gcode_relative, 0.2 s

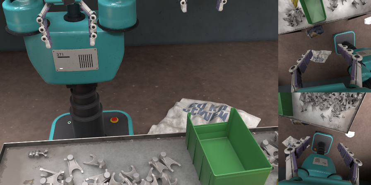R 504 54 362, 0 0 -100, 4 -100 0, 96. L 392 412 397, 1 0 -100, 0 -100 0, 91. Camera 1222 168 738, -79 6 -60, 8 100 0

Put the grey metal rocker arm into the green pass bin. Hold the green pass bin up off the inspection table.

T1 G91 G1 X3.8 Y-13.1 Z-21.6 A0.0 B0.0 C7.0 S56.4
T2 G91 G1 X19.5 Y9.6 Z-15.8 A0.3 B-1.4 C0.5 S50.9
